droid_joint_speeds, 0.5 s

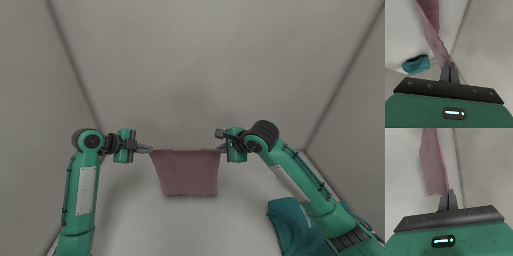R joints 42 28 -34 120 42 -90 -44, 606 -105 1196, 55 38 -74, 80 0 60, 3. L joints 27 12 0 115 54 -98 104, 608 167 1193, 45 -67 -60, 80 0 60, 3. Torso joints 821. Base. Head 0 35. Camera 144 0 1628, 81 0 -58, 0 -100 0

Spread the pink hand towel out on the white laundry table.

[-0.40, 0.11, -0.05, 0.29, -0.15, 0.07, 0.12, 1.00, -0.47, 0.01, 0.05, 0.27, 0.01, 0.07, -0.05, 1.00, 0.000, 0.000, 0.000, 0.000, 0.00, 0.00]
